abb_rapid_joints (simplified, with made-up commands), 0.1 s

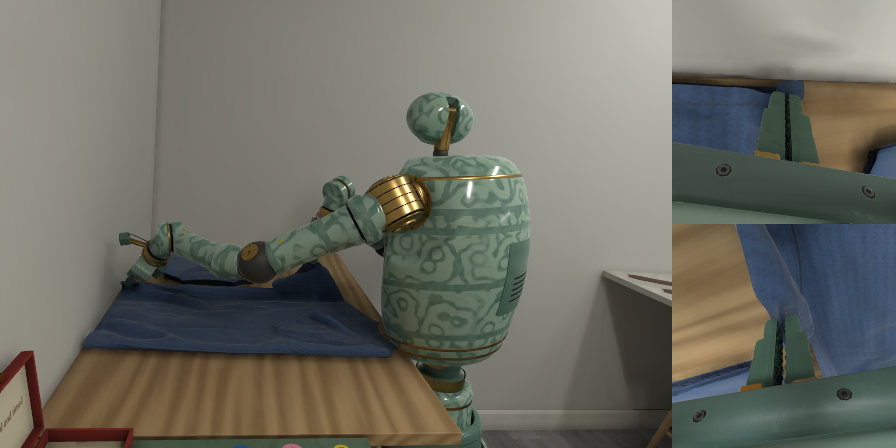R joints 56 6 -53 115 147 165 144, 420 6 927, 19 15 -97, -58 82 1, 5. L joints 60 27 -31 51 50 -57 57, 750 372 848, 70 2 -72, 42 -82 38, 2. Torso joints 287. Base. Camera -384 1209 1319, 52 -84 -19, -83 -54 11
T_ROB_R: MoveAbsJ [55.6,6.2,-53.1,115.0,147.2,164.8,143.9], v10, fine, tool0;
T_ROB_R: g_MoveTo 5.1;
T_ROB_L: MoveAbsJ [60.2,27.0,-31.0,51.4,49.6,-57.3,56.8], v10, fine, tool0;
T_ROB_L: g_MoveTo 2.0;
Set_torso [287.1];
Set_base [0.0,0.0,0.0];

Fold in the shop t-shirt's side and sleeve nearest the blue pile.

T_ROB_R: MoveAbsJ [55.4,5.2,-54.0,116.4,147.5,164.3,142.4], v100, fine, tool0;
T_ROB_R: g_MoveTo 6.9;
T_ROB_L: MoveAbsJ [59.4,27.5,-30.2,52.5,50.0,-57.1,58.1], v50, fine, tool0;
T_ROB_L: g_MoveTo 2.1;
